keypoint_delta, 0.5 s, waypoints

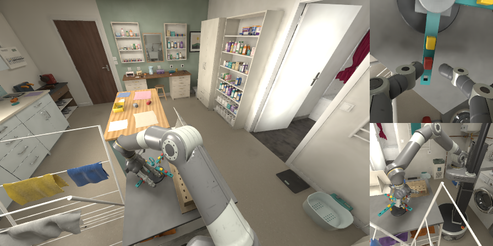R -276 729 442, 11 99 -1, 91 -11 -39, 22, tips 0 -24 176, 30 124 158, 0 22 178, -30 123 158. Base. Camera 1738, 0 58 81, 100 0 0

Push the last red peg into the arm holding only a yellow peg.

R550456472442506474554493559t500472500i500501499m500528500r500502499 B500500500
